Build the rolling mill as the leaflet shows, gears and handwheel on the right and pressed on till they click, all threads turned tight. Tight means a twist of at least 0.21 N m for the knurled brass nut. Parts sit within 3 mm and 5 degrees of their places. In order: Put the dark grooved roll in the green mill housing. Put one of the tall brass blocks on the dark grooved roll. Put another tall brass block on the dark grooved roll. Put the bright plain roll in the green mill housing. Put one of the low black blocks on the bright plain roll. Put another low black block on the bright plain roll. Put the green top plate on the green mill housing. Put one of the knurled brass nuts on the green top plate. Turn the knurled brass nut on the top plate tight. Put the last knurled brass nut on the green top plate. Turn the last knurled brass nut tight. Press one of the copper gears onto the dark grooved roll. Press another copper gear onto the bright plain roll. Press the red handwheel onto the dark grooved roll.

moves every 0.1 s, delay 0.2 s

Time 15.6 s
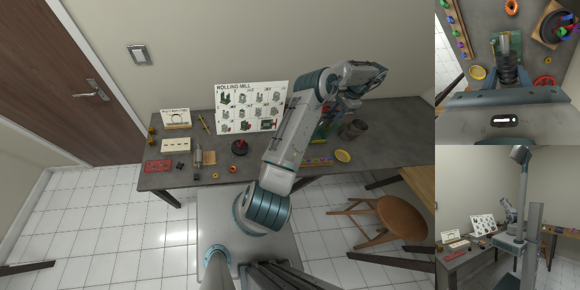C558 R652649388501600500491501600042e573575350

R499532499
R499531499
R500526500
R500521499
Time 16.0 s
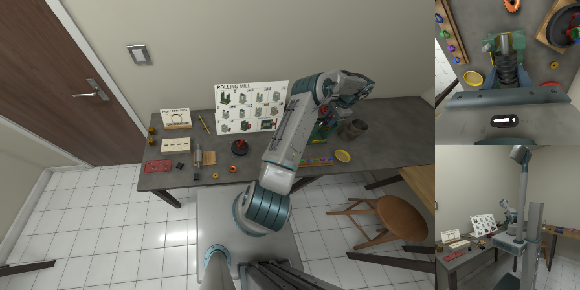C558 R652664388501600499491501600042e574581352

R499514499
R499510499
R500504500
R500501500
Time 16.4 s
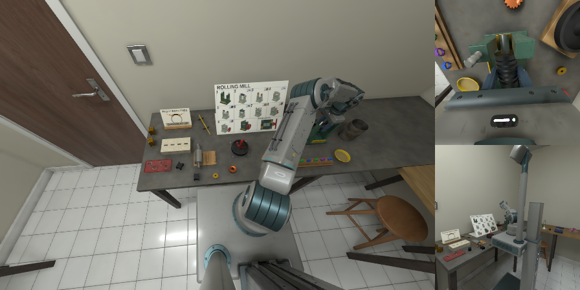C558 R652673388501600499491501600042e575584353

hold
hold
hold
R500500499500500500514
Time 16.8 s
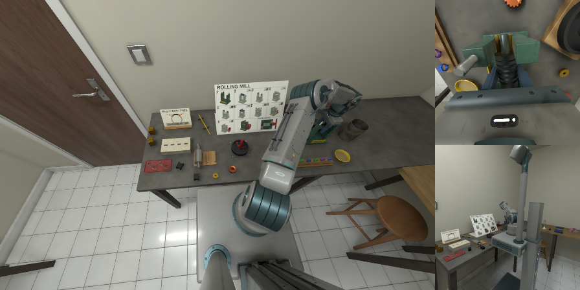C558 R652675388501600499491501600042e576586353

hold
R499500499
hold
R499498500
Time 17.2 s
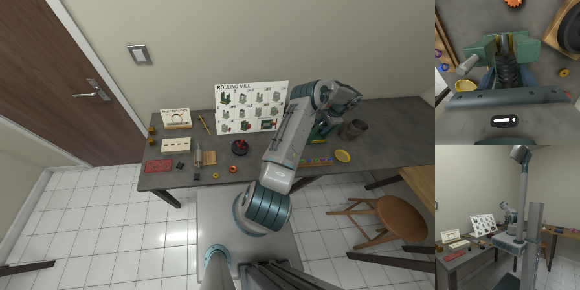C558 R652675388501600500491501600056e576586354

R500494500
R500484500500496500500
R500471499500491500500
R499457499500485500490e495478494
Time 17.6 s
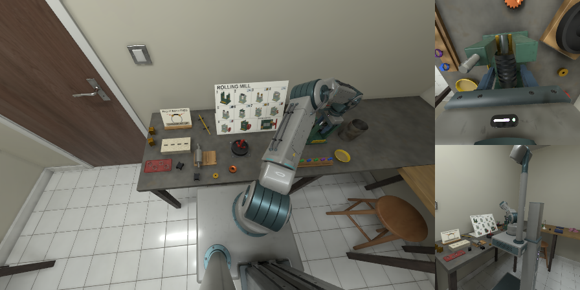C558 R652672388501600499489501599056e575584353

R498447499500478500500e494474492
R492446500499472500500
R482454499499468500500
R466469498499466500500
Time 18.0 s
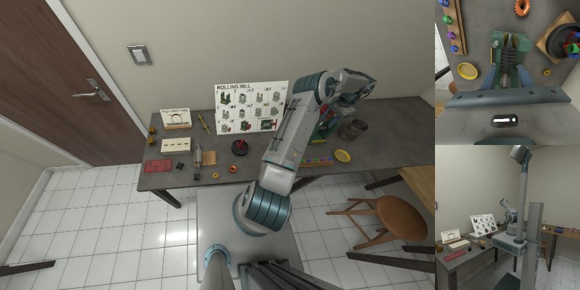C558 R651652388501600500460501592046e573573350

R451485497500465500500
R440497497500465501500
R435504496499466501500e456467489
R432507496499466500500e457470487
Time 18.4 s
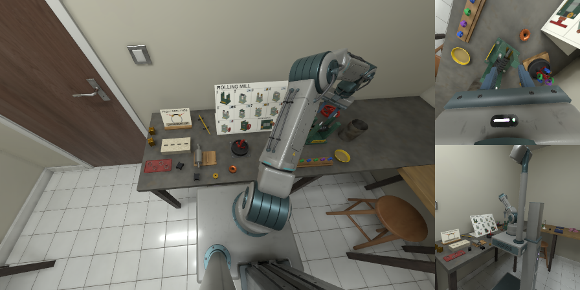C558 R633644387501600500421500562046e559557345

R431508496499465500500e460472483
R431508496500465500500
R432508496500466500500
R432508496499466500500
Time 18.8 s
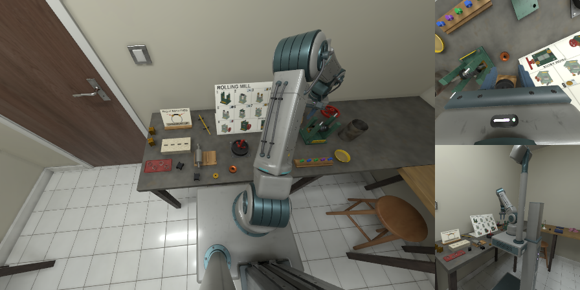C558 R608647386501600500402501522046e546548341

R431507496499466501500
R431508496499466501500
R432508496500466500500e477488483
R432508496500465500500e477490485
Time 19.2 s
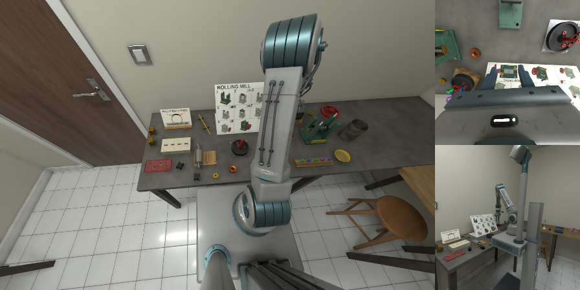C558 R579650384500600500404500473046e534538331

R432507496500465500500e480492486
R432507496500466501500e482495488
R431508496499466501500
R431508496499466500500
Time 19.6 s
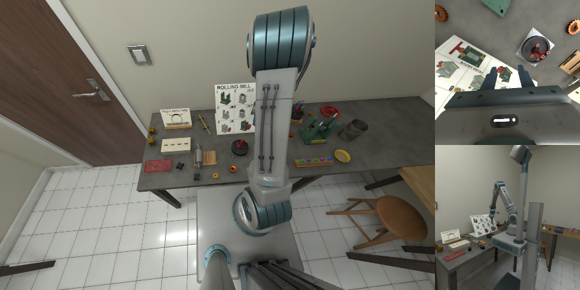C558 R547654382501600500434500425046e523533323

R431508496500466500500
R432507496501466501500
R432507496500466501500
R432507496500466500500
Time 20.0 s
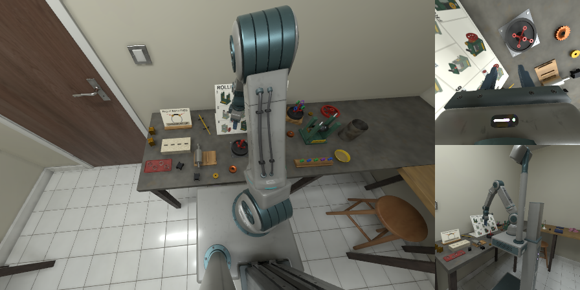C558 R518657381500600500478500402046e515533321

R431508496500466500500e475508502
R431508496500466500500e474510503
R431508496500466501500e475512505
R432508496500466501500
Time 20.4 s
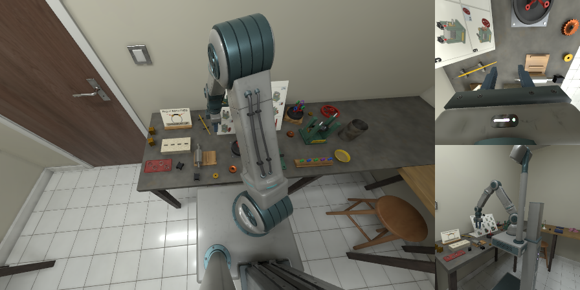C558 R493660380501600500522500402046e508535321

R432507495500466500500
R432507495500465500500
R432508496500465501500
R432508496501466501500
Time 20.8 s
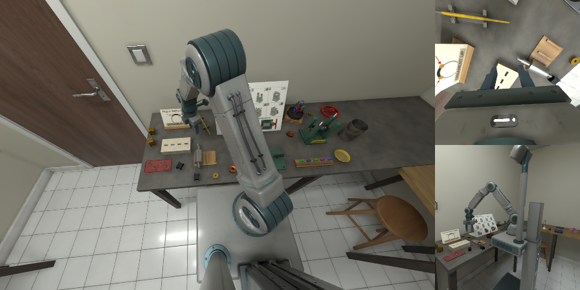C558 R464663378501600500566499425046e497541323

R432507496501466500500e470526507
R431507495501466500500e469530506
R432508496500466501500e469534507
R434509497500467501500
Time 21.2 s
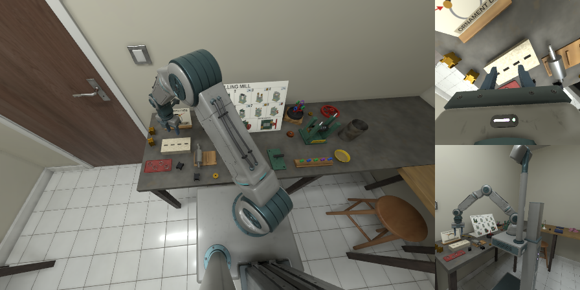C558 R432667376501600500596499473046e483555328

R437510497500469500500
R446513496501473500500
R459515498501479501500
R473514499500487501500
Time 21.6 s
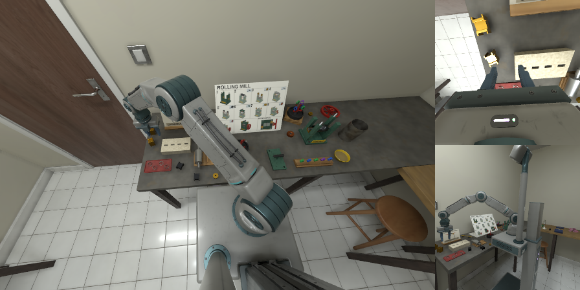C558 R406672375501600500598499518046e470572330

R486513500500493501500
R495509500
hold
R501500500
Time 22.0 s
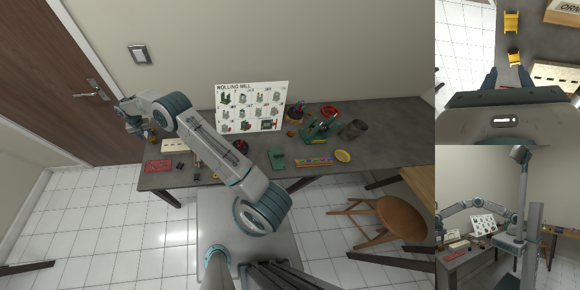C558 R398677374500600500595500531046e466580331

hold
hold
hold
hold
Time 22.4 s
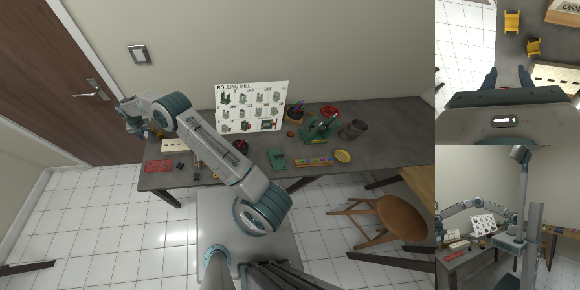C558 R398677374500600500595500531046e466581331

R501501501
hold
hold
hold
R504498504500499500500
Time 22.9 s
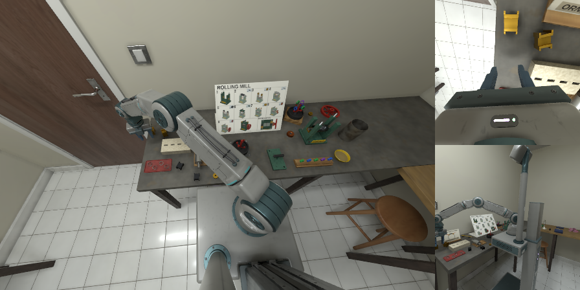C558 R399678375500600500595500531046e466581331

R509497510500498500500
R517494518500497500500
R523493525500495500500
R528494530500494500500
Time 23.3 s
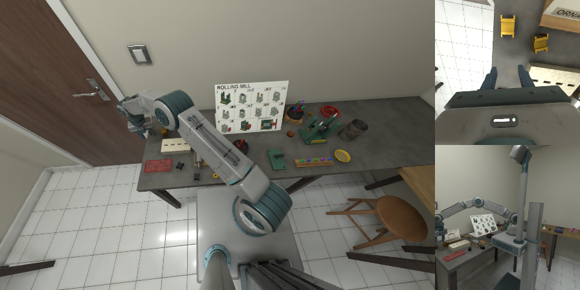C558 R402677379500600500594500533046e468580334

R530497532500494500500
R525501527500495500500
R518505519500496500500
R510508510
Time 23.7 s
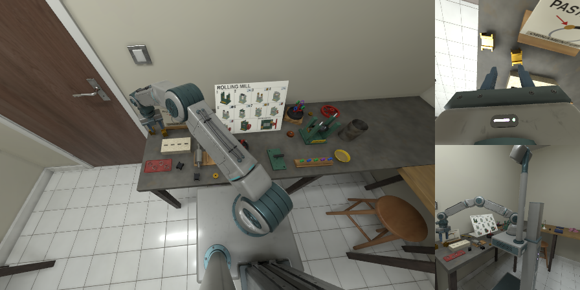C558 R413675391499600500591501541046e475579340

R504508505
hold
hold
hold
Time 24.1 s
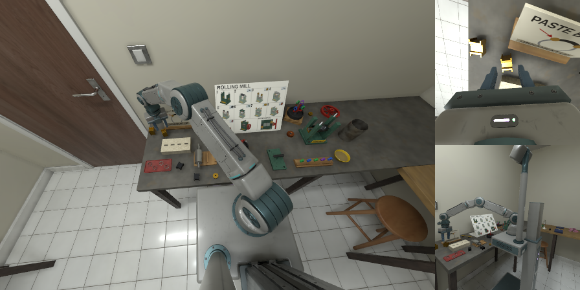C558 R416678394500600500590501543046e477580342

R500503499
R500507499
R500513499
R500517499
R500519499
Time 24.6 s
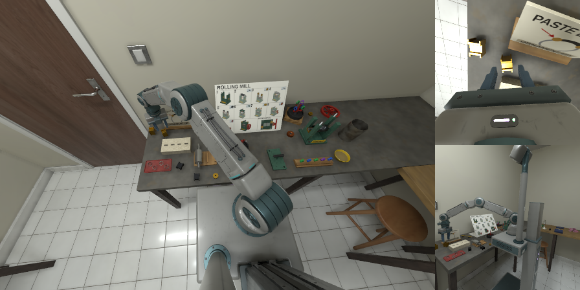C558 R416680393500600500590501543046e476582342

R500519500
R500515500
R500509500
R500504500
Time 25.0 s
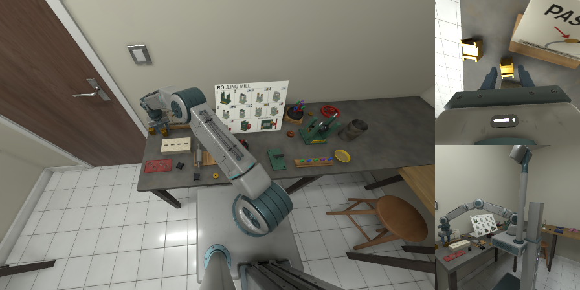C558 R416688393500600500590500543046e475587343

hold
hold
R500500499501500500460
R500500499501500500460
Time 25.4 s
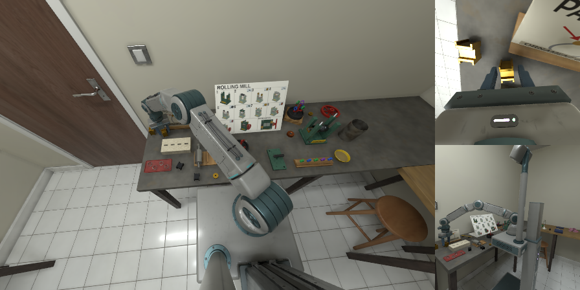C558 R416690393500600500590500543046e475587343

R500499500500500500465
hold
hold
hold
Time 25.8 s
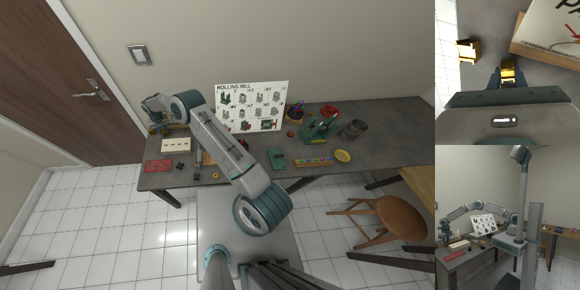C558 R416690393500600500590500543028e475587343

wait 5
R501495500
R504491499500501500500
R513487499500505500500
R523484499500510500500
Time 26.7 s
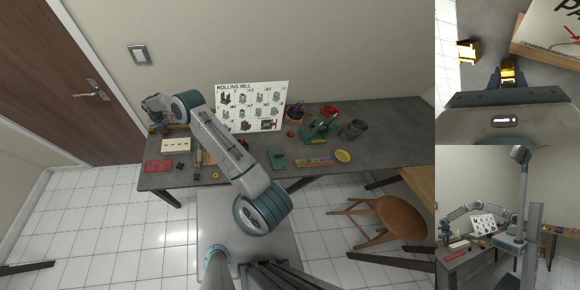C558 R416689393500600500590500543028e475587343

R537482500500516500500e517465496
R548482499500521500500
R557483498499526500500
R562484499499528500500
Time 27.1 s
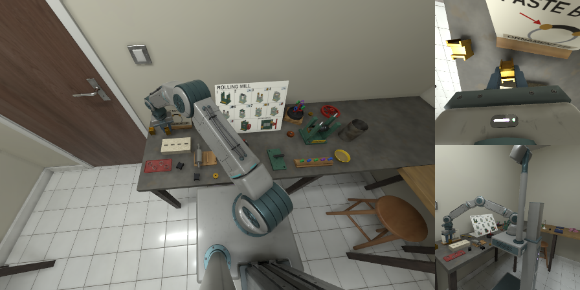C558 R428682393500600501597500526028e482572342

R565486499499528500500
R564486498500528500500
R564485498500529499500e525470489
R564485499499529499500e524474489
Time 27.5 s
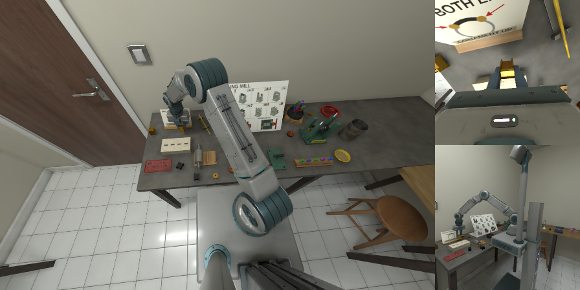C558 R450677392499600500600501491028e492560340

R563486499499528500500e525477490
R564486499500528500500
R564485498500528500500
R564485498500528500500
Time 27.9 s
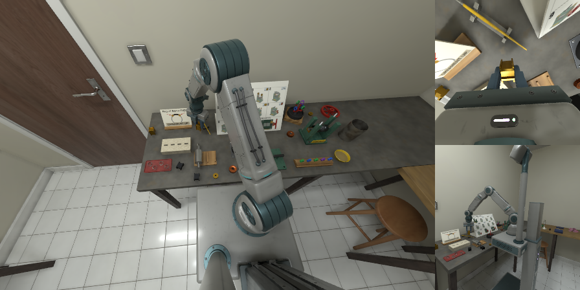C558 R480670391500600500585500447028e506546334

R564486499499529500500
R563486499499529500500
R563486499500528500500e520489491
R564485499500528500500
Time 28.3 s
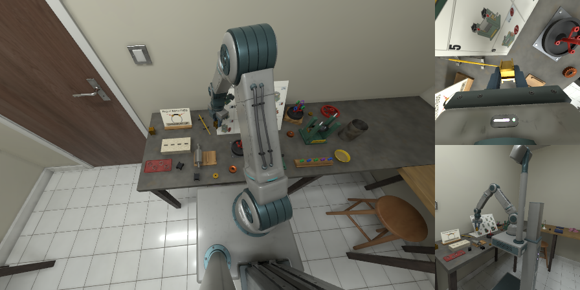C558 R503665391500600500560500420028e515541332

R564485499500528500500
R564486498500528499500
R564486498500529500500
R563485499500529500500
